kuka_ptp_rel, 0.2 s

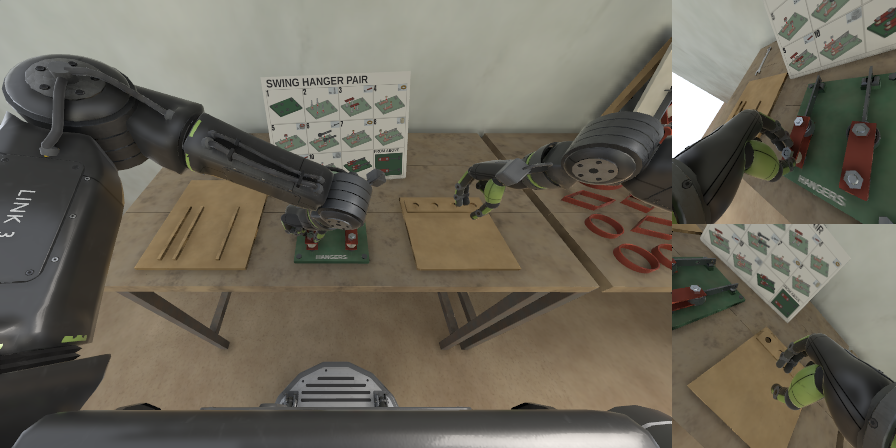R joints 122 77 -113 124 79 -62 37, 435 -288 119, -1 -1 -100, 97 25 -1, 24, tips 15 27 124, 24 66 125, 6 66 125, -10 40 66, -21 39 59. L joints 109 11 -111 114 78 -100 146, 414 54 54, 3 3 -100, -71 -71 -4, 15, tips 15 -32 125, 24 -61 125, 6 -63 125, -10 -40 66, -22 -39 59. Torso joints 329. Base. Head 0 50. Camera 99 -2 464, 64 0 -77, 0 -100 0

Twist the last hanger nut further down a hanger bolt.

R: GRIP(24.2)
L: GRIP(12.4)
L: SET_thumb({thumb_x 0.5, thumb_y -0.8, thumb_z -1.7})
L: SET_index({index_x -0.5, index_y -1.2, index_z 0.0})
L: SET_middle({middle_x 0.1, middle_y 3.5, middle_z -0.9})
L: SET_little({little_x -0.1, little_y 0.0, little_z -1.0})
